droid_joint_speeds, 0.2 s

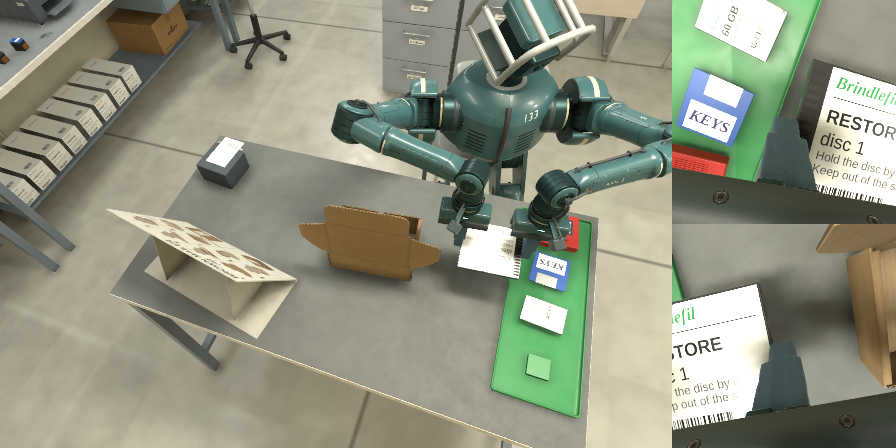R joints 128 34 -111 107 -67 81 -103, 434 -121 143, 14 -1 -99, -18 -98 -2, 0. L joints 118 20 -101 93 110 -84 63, 463 34 145, 14 -3 -99, -13 -99 1, 0. Torso joints 256. Base. Camera 1003 -282 1059, -55 -13 -83, -10 99 -9

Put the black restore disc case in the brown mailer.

[0.09, 0.60, -0.01, 0.20, 0.29, 0.34, -0.46, 1.00, -0.01, -0.54, 0.14, -0.37, 0.37, -0.20, 0.29, 1.00, 0.000, 0.000, 0.000, 0.00]
